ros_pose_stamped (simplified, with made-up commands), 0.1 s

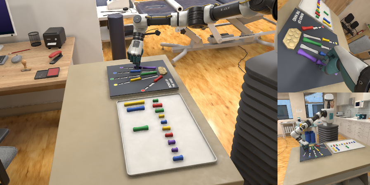R 359 -660 833, 5 -6 -100, 69 72 0, 2, tips 16 34 125, 16 56 126, 7 45 63, -10 43 56, -22 42 51. Base. Camera 957 502 1458, -39 -76 -52, -87 48 -6
pose: {position: {x: 0.3595, y: -0.6600, z: 0.8335}, orientation: {x: 0.374, y: 0.927, z: -0.016, w: 0.035}}
gripper: {position: 0.0019}
thumb: {thumb_x: 0.0159, thumb_y: 0.0335, thumb_z: 0.1245}
index: {index_x: 0.0161, index_y: 0.0561, index_z: 0.1256}
middle: {middle_x: 0.0065, middle_y: 0.0448, middle_z: 0.0629}
ring: {ring_x: -0.0104, ring_y: 0.0432, ring_z: 0.0556}
little: {little_x: -0.0220, little_y: 0.0421, little_z: 0.0509}
base: {forward: 0.0000, left: 0.0000, turn_left: 0.000}

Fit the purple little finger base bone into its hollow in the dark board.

gripper: {position: 0.0051}
thumb: {thumb_x: 0.0159, thumb_y: 0.0305, thumb_z: 0.1245}
index: {index_x: 0.0161, index_y: 0.0591, index_z: 0.1256}
middle: {middle_x: 0.0065, middle_y: 0.0443, middle_z: 0.0631}
ring: {ring_x: -0.0102, ring_y: 0.0427, ring_z: 0.0558}
little: {little_x: -0.0214, little_y: 0.0414, little_z: 0.0511}
base: {forward: 0.0000, left: 0.0001, turn_left: 0.000}
